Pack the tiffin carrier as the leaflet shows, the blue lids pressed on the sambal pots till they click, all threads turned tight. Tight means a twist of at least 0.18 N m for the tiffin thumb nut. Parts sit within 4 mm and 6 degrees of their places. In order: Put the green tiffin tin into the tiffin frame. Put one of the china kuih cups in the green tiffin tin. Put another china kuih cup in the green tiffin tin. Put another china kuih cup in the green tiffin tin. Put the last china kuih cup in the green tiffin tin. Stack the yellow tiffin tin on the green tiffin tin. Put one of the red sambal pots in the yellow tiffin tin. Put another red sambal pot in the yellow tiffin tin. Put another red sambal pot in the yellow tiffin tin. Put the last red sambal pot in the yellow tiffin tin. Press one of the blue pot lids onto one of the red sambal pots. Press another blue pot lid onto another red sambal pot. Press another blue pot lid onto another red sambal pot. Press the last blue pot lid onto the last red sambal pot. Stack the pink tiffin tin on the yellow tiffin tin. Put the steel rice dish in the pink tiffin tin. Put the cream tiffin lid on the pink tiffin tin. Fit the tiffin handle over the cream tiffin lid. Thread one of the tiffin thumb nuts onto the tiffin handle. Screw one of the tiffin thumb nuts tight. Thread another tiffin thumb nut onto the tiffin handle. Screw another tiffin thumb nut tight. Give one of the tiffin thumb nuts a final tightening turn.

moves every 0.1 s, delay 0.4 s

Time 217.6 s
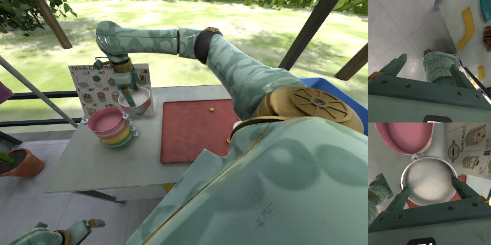C552 R445584352501600498485502599106e520533352 L413654235500600499564500577110e457612180 E450552

R461517485
R469525488
R482528493
R494525498
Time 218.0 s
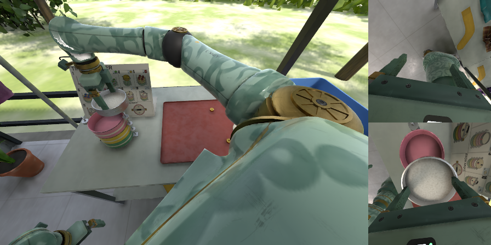C552 R423582344501600498485502599106e498531342 L413654235500600499564500577110e457612180 E450552

R500515501
hold
hold
hold
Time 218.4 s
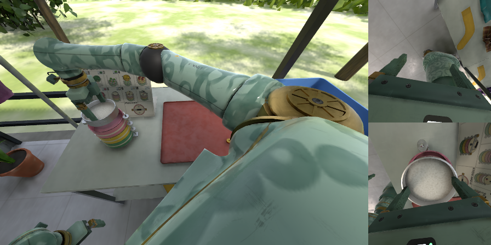C552 R412592339501600498485502599106e484536330 L413654235500600499564500577110e457612180 E450552

R500503499
R500508498
R500512498
R500514499500501500500
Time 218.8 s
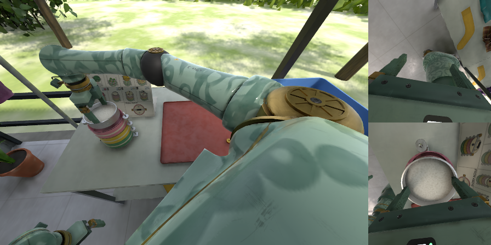C552 R412595339500600499485501599106e484538330 L413654235500600499564500577110e457612180 E450552

R501517500
R501519500
R501517500
R500512499
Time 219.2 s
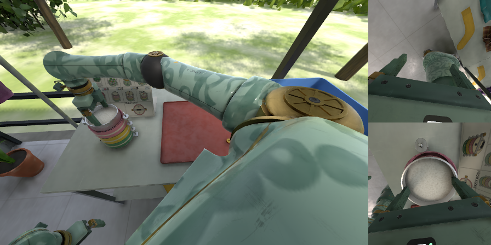C552 R412599339500600499485501599106e484540330 L413654235500600499564500577110e457612180 E450552

R500506499
hold
hold
R501499500500500500490
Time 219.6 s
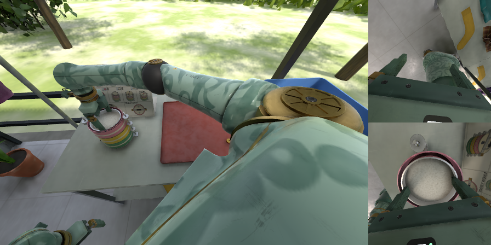C552 R412607339500600498486502599106e483545328 L413654235500600499564500577110e457612180 E450552

R501499500500500500490
hold
hold
hold
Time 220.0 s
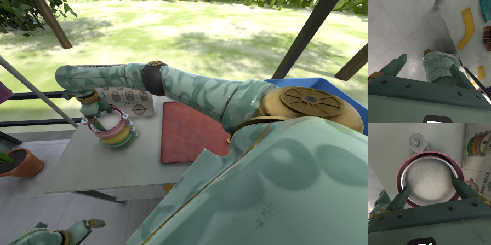C552 R412608339500600499486501599105e483546328 L413654235500600499564500577110e457612180 E450552

hold
R500487499
R502475499
R511473501500504500500e513482516
R524478502500508500500
R539482503500513500500
R550486504500517499500
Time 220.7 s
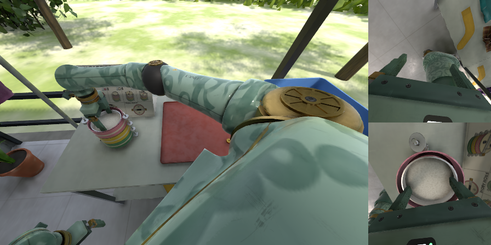C552 R412607339500600499486501599096e483545329 L413654235500600499564500577110e457612180 E450552

R557490504499519499500
R558493503499519499500
R558496503499518500500
R558500503499517499500
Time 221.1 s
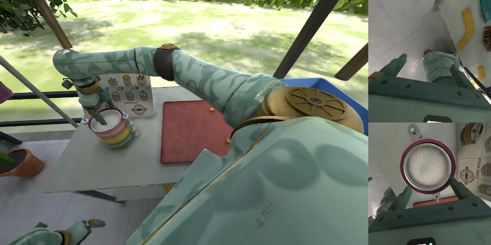C552 R421597339500600500497500600096e494538339 L413654235500600499564500577110e457612180 E450552

R558502503499516499500
R557504502499515499460
R558505502499514499460
R558506502499513499460
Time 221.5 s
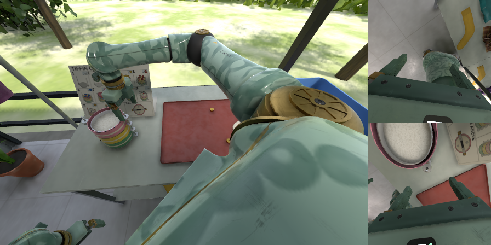C552 R445593341499600500524500597096e517534351 L413654235500600499564500577110e457612180 E450552

R558508502499513499481
R557509502500513499500
R558510502500512499500
R558510501500512500500
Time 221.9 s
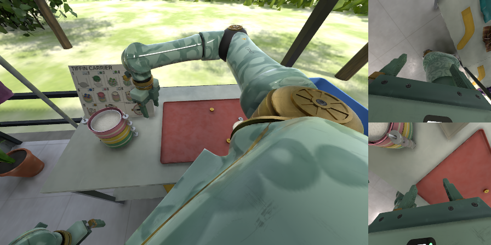C552 R469595342500600499545501589056e541533354 L413654235500600499564500577110e457612180 E450552

R558511501499512500500
R557511502499512499500
R556512502500512499500
R555512502500512499500
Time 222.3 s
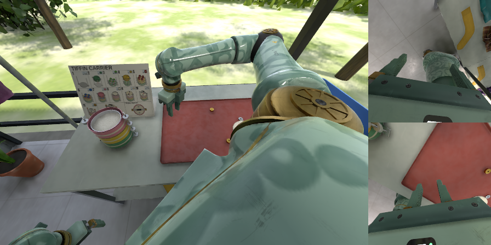C552 R493598344500600500560501580037e565534350 L413654235500600499564500577110e457612180 E450552

R556513502500513499500
R555514502500514499500e539499457
R554515503500515500500e533500456
R554517503500516500500e527501457
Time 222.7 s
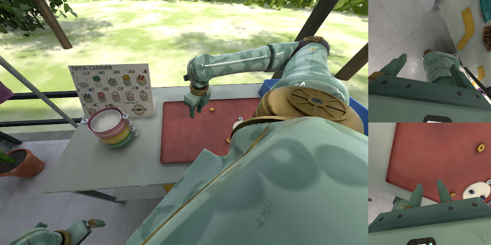C552 R517603344499600499574501568037e589535338 L413654235500600499564500577110e457612180 E450552

R554518503500517499500e523500459
R552520504500518499500e517500465
R552522504500519500500e514502466
R551523504500519500500e510503472
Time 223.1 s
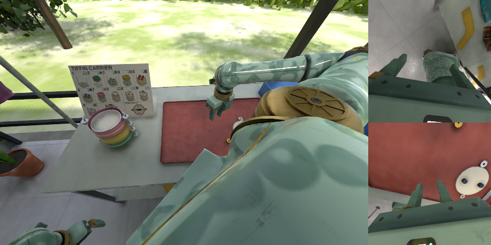C552 R541609345499600499586501551037e606534319 L413654235500600499564500577110e457612180 E450552

R543523503500516499500e506506481
R533523503500512499500e503508489
R518523502500507500500e500509498
R506520501e499507503
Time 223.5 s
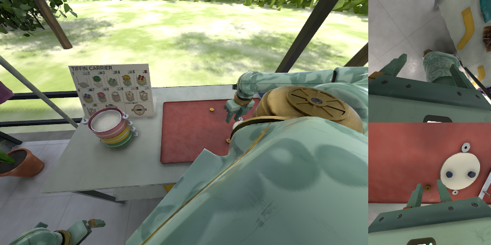C552 R564618347499600499597501526037e614535303 L413654235500600499564500577110e457612180 E450552

R501512500e499505503
R500504500
hold
hold
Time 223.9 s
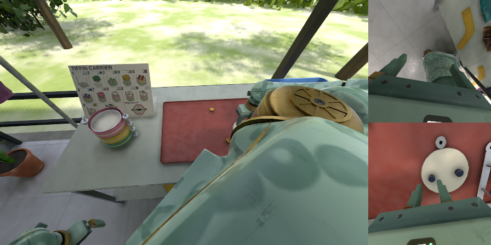C552 R578628348499600499600501508037e616538297 L413654235500600499564500577110e457612180 E450552

hold
hold
hold
hold
R501507498501501499500
